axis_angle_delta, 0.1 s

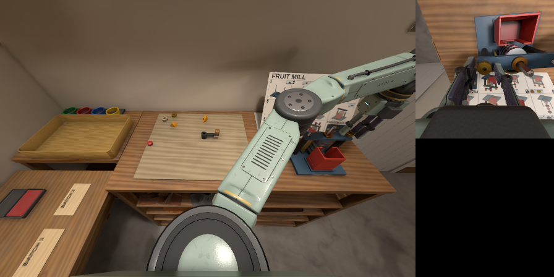R 605 -546 961, 0 0 -100, 8 100 0, 38. Base. Head 0 49. Camera 234 0 1337, 66 0 -75, 0 -100 0

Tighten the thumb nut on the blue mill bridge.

position: 0.0 0.0 -0.1; rotation: 0.00 0.00 1.00 30.5
